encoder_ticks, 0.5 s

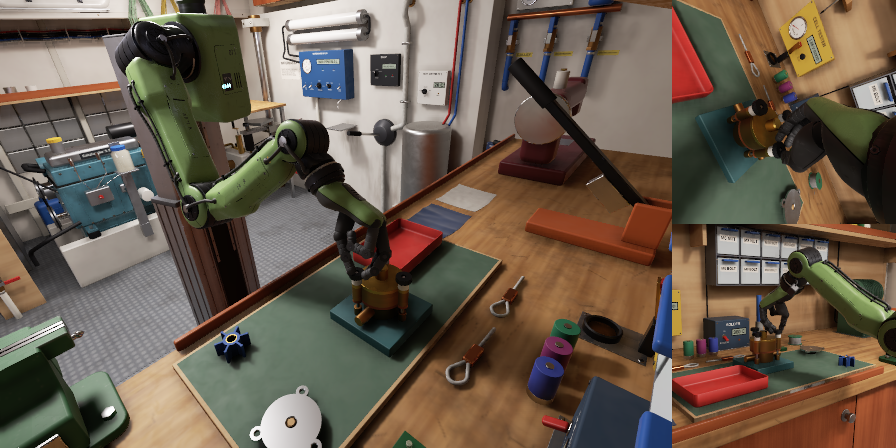R joints 26 15 101 -86 -15, 596 -307 1027, 5 -40 -92, 100 10 1, 9, tips 6 39 121, 25 63 125, 6 63 125, -10 41 62. Torso joints 802. Camera 772 -699 1347, -41 77 -48, 90 44 -6
2345,2224,3197,1065,1876,9,6,39,121,25,63,125,6,63,125,-10,41,62,802

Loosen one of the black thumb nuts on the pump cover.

2346,2224,3188,1061,1904,33,17,21,125,23,69,125,7,68,125,-10,40,66,802
